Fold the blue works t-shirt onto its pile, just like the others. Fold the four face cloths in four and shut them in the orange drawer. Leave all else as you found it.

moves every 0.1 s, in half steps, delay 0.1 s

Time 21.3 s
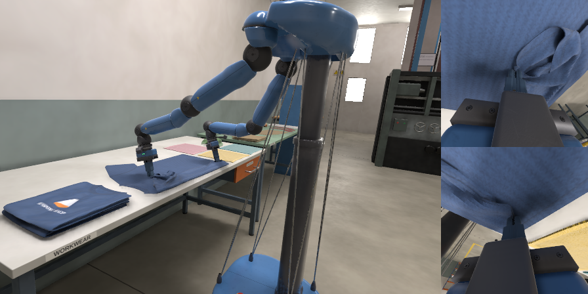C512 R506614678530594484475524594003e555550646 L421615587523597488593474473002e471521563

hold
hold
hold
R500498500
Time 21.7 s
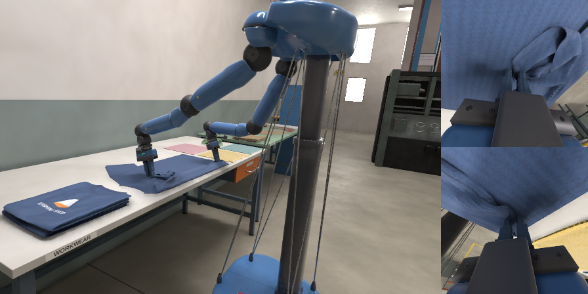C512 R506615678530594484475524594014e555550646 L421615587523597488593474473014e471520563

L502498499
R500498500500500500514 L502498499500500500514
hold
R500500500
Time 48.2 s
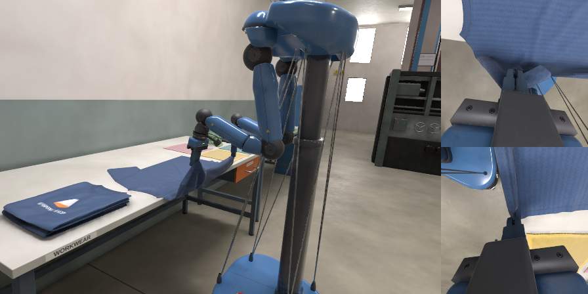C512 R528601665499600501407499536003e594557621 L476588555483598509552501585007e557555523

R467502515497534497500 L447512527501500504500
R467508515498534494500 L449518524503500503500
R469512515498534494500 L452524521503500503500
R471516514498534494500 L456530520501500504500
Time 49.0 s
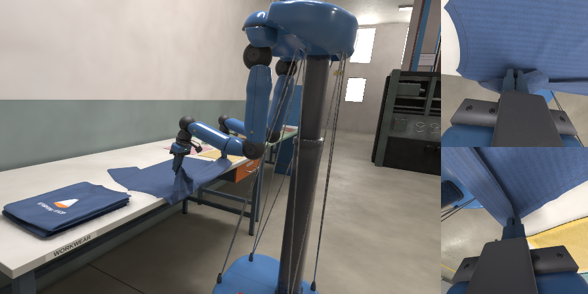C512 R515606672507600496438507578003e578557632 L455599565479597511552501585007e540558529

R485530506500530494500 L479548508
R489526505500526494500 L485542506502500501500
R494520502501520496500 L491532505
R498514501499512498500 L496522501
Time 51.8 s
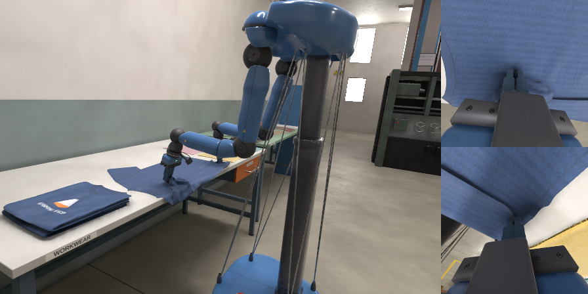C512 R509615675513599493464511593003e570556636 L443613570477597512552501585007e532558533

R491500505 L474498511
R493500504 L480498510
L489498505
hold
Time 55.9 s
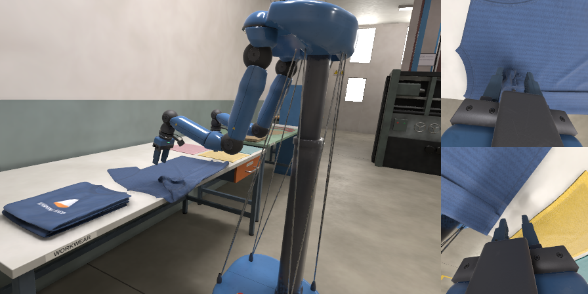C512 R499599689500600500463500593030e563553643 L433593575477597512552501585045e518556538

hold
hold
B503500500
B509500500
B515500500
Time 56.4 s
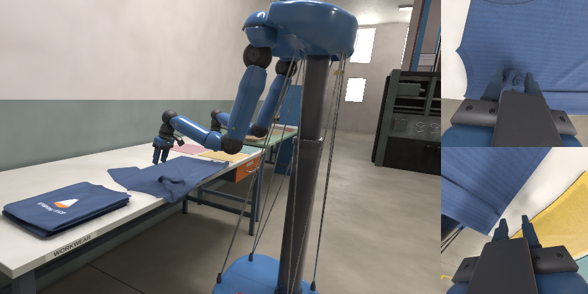C512 R499599690500600500463500593030e563553643 L433593575477597513552501585045e518556538

R497502503 L497502503 B520500500
B525501500
B529501499
B532500499
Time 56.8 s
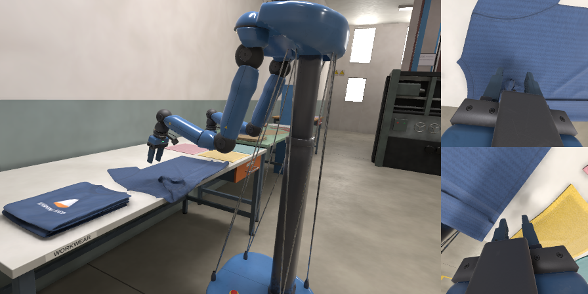C512 R490599694500600500463500593030e555553647 L424593580477597512552501585045e511556542

B533500499
B534500500
B534500500
B533500499
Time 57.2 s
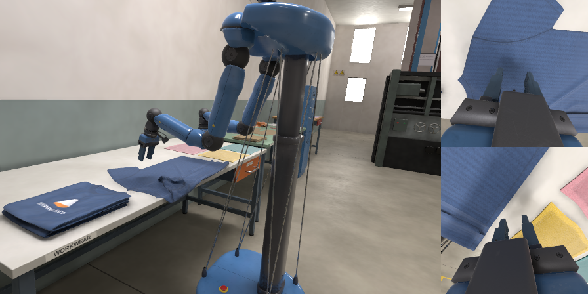C512 R477599701500600500463500593030e543553654 L411593587477597512552501585045e498556549

B531501499
B528501500
B523500500
B517500499
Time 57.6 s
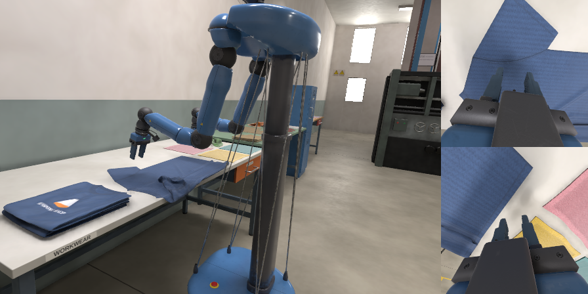C512 R465599708501600500463500593030e530553660 L399593593478597512552501585045e485556555

B512500500
B506500500
hold
hold
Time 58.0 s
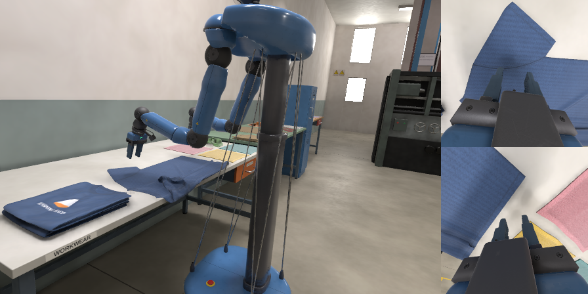C512 R462599710501600500463500593030e526553663 L396593595478597512552501585045e480556558

hold
hold
hold
L497502503500502500500
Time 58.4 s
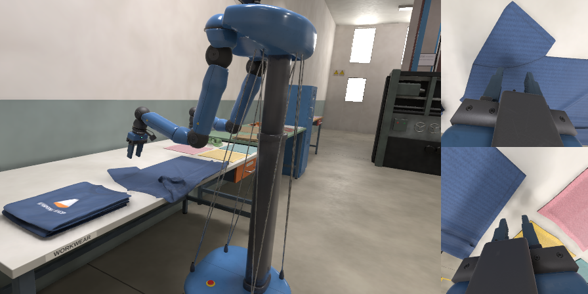C512 R462599710500600500463500593030e526553663 L396593595477597513552501585045e481556558

R498500501 L497504503498508501500
R496502499 L493506504496514501500
R493504498500502500500 L487508506494520500500
R491504498 L482512509492526500500
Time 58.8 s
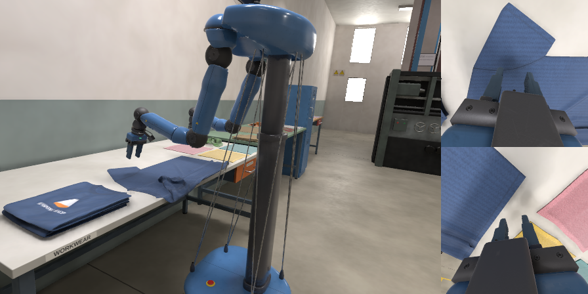C512 R462599710500600500464500593030e525553663 L395594596478597512559503581045e480555558

R489506499500502500506 L480514512492532500491
R487508499 L479516514492534500500
R487506497500502500500 L479516514492536500500
R489506497500504500500 L480514512492536500500
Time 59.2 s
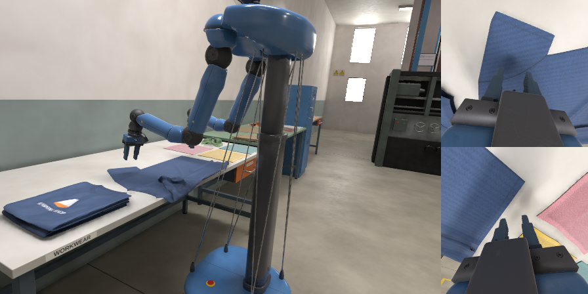C512 R459601709501600500465500594034e524552664 L390598599481598511577508564036e474554561

R489506497 L480512512492536500500
R489506497500502500500 L480512512491536498500
R487506497500502500500 L480512512491536498500
R487506499501502502500 L483512513492536500500
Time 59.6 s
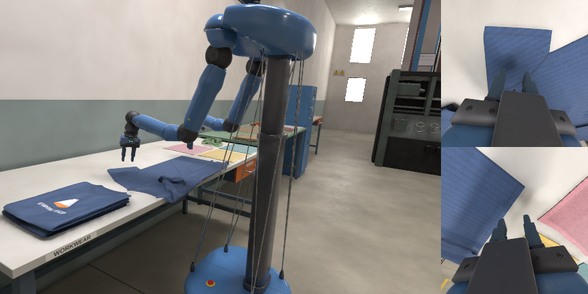C512 R456602709501600500467500594036e522552664 L386601602485598509591510539036e468552564

R489506497500504500500 L483512513492536500500
R491506496 L483510513494536500500
R489506497500502500500 L484510511494536500500
R489506497501502502500 L486510510493538498500
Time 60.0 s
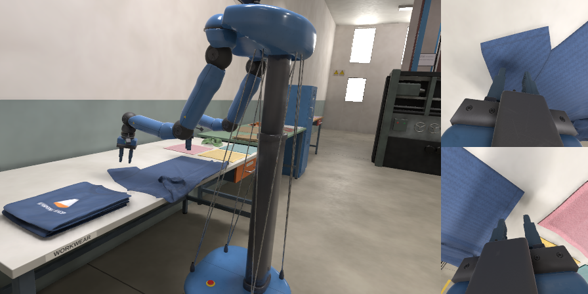C512 R454604708501600500469500595036e520551665 L382603604487599508599512512036e463549567

R489506497501502502500 L487508512493538498500
R489506497500502500500 L485508512494536500500
R489506497500502500500 L484508511496536499500
R489506497500504500500 L488508509495536497500
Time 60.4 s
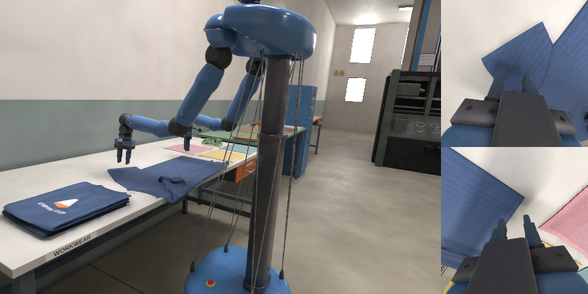C512 R451605708500600500471500596036e519550665 L379606607491599505598510483036e457546570

R488506495 L488506509495536497500
R488506495500502500500 L489504511496538499500
R489506497 L491504511496538499500
R491506496500502500500 L490504509495536497500
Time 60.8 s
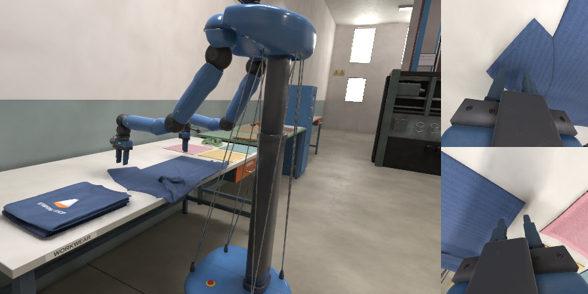C512 R448607707501600500473500596036e517549665 L376607609494600504589508455036e452542572

R491506496500504500500 L490504509495536497500
R490506494 L490504509495538497500
R490506494500502500500 L492504510497538497500
R488504495 L494502510497536497500
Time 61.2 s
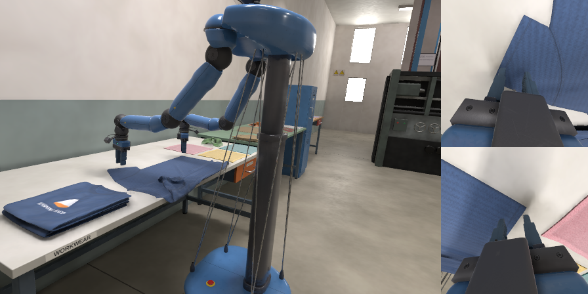C512 R446609706501600500475500597036e515549665 L374609611497600502573503432036e447538575

R489504497501502502500 L496500507497534497500
R491504496 L495500505498528499500
R495504497498502501500 L497500505499522498500
R498502499 L499500502499516498500
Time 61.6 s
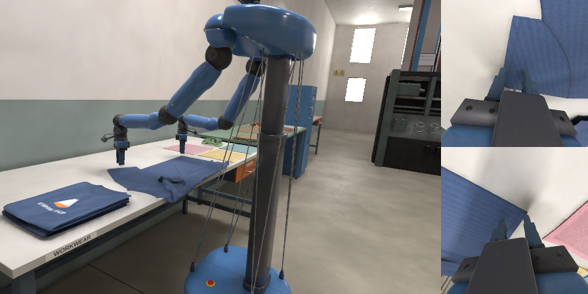C512 R444610705500600500476500597036e514548666 L373609613499600500555501416036e443534578

R499500498 L499498502500510500500
hold
L500500500
R500500500
hold
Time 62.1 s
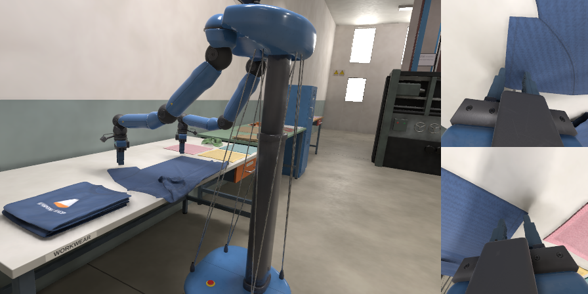C512 R444610705500600500476500597036e513548666 L372609613500600500549500413036e442533579

L502502499
R501510502500496500500 L504512499500498500500
R502520501500494500500 L504524499500496500500
R503524503500492500500 L504528499500496500500
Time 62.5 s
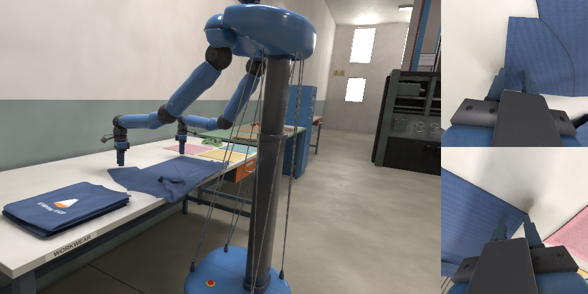C512 R444612705500600500474500597036e513548666 L373611613500600500550500414036e442533579

R503524503500492500500 L504528499500496500500
R501522502500494500500 L502524499
R500520500 L500520500
R500512500 L500512500
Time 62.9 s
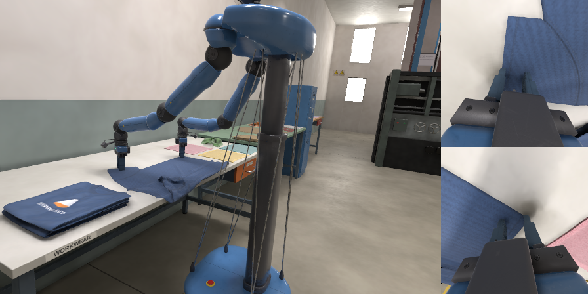C512 R444617705500600499470501595036e513547666 L373617613500600500552500415036e441531579

R501506498500500500490 L502504499500500500492
R501506496500500500490 L503506497
R502506493500500500490 L505506495499500498490
R504506491 L506506490
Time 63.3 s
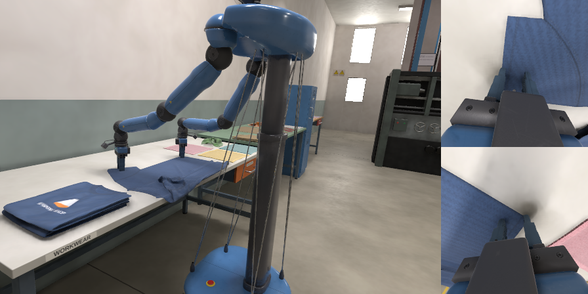C512 R444617705500600500469500595036e513547666 L373617613500600500552501415036e440530580

R505506488 L508506490500500500490
R504506491500502500490 L508506490500500500490
R504506491499502498490 L508506492498500499490
R503506489499500498490 L506506492498500499492
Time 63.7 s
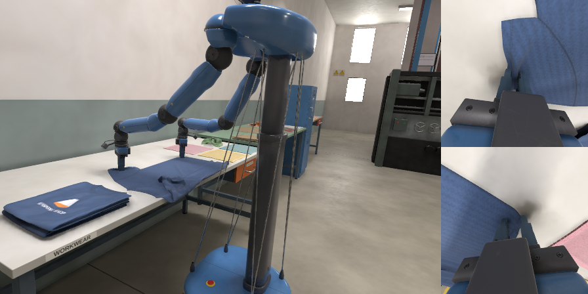C512 R445617704500600500470500595026e514548665 L374617611499600501552501415012e442533578

R503506489 L506506492499500498494
R504506493500500500492 L506506492
R504506493500500500492
R503506495498500501495
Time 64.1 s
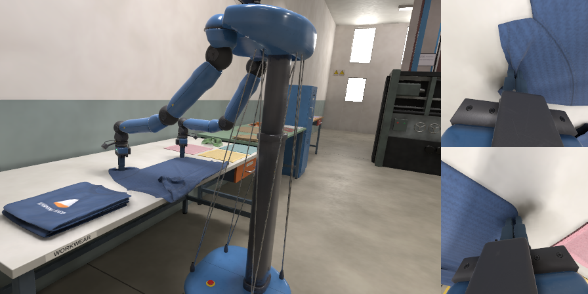C512 R445617702500600501470499595007e515549664 L375617610500600500552500415004e444534577

L503506497
R502506499499500498500
hold
hold
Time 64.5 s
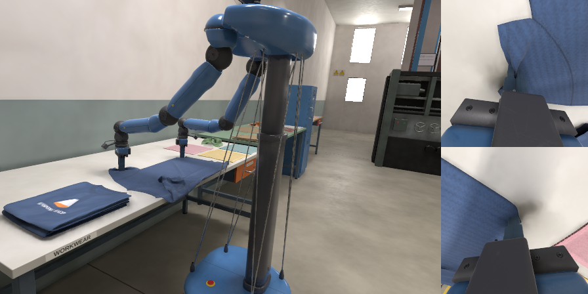C512 R445617702500600500470500595000e515549664 L375617610500600500552500415004e444534577

R500496500 L500496500501500504500
R500486500 L496486501502500506500
R499480502 L493478504504500507500
R499478502 L493478504504500507500
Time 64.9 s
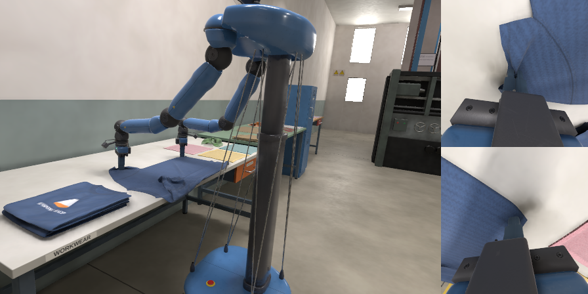C512 R445615702500600500470500595000e515549664 L374615610497600501552503415004e446537576

R500486500 L496486501
L498494501501500502500
hold
R500500500
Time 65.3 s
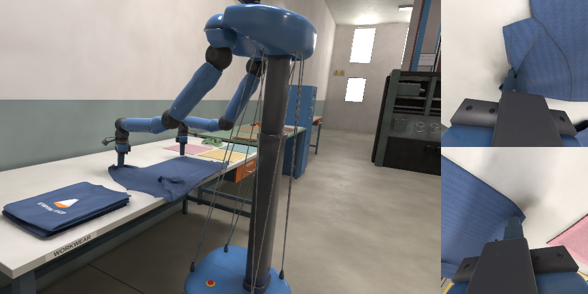C512 R445613702500600500470500595000e515549664 L374613611494600503552506415004e448538575

hold
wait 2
R500500500500500500522
R500500500
hold
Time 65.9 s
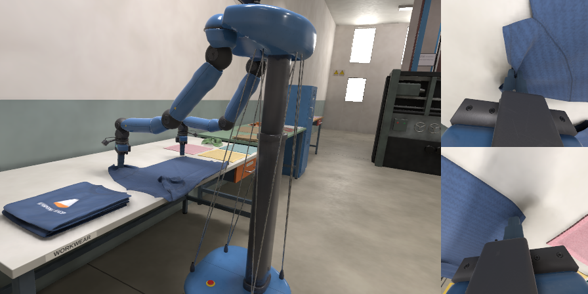C512 R445613702500600500470500595000e515549664 L374613611494600503552506415004e448538575

hold
hold
hold
hold
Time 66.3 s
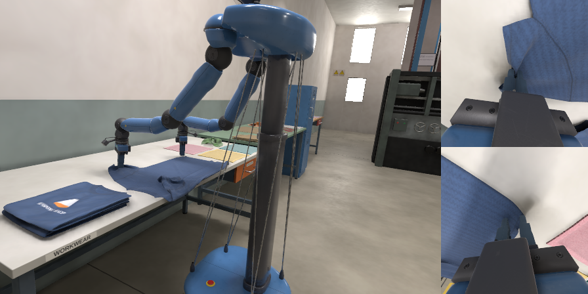C512 R445613702500600500470500595022e515549664 L374613611494600503552506415004e448538575

hold
R503500495500500500520
R508502485
R510502483
R506500490
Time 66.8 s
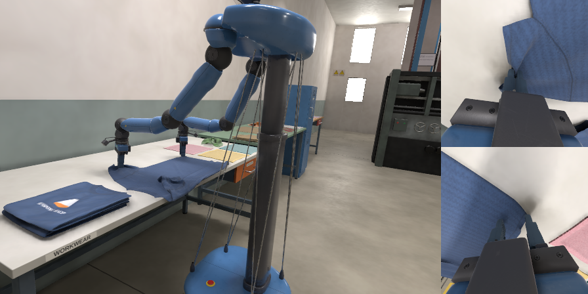C512 R446613700501600500470500595042e516549663 L374613611494600503552506415004e448538575

R501504498
R500514500
R500520500
R498520501
